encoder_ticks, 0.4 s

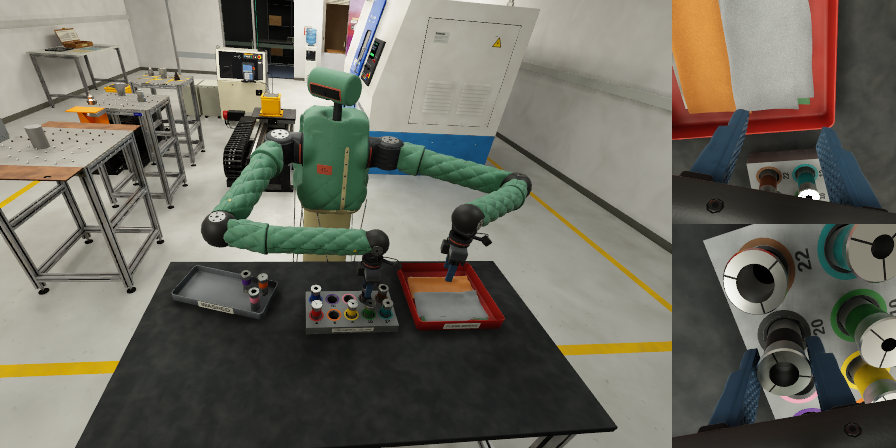R joints 81 19 -88 107 81 -92 -2, 654 116 932, 0 -1 -100, 100 0 0, 36. L joints 86 66 -79 116 91 -97 -55, 687 368 1057, 1 0 -100, 97 -26 1, 56. Torso joints 672. Base. Camera 1454 -87 1747, -83 8 -56, 4 100 7
2964,2265,1049,3266,2966,1002,2020,36,3026,2794,1146,3364,3081,949,1420,56,672,0,0,2048

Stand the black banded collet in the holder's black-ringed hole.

2959,2265,1046,3265,2959,1006,2019,27,3026,2793,1146,3364,3080,949,1420,56,673,0,0,2048
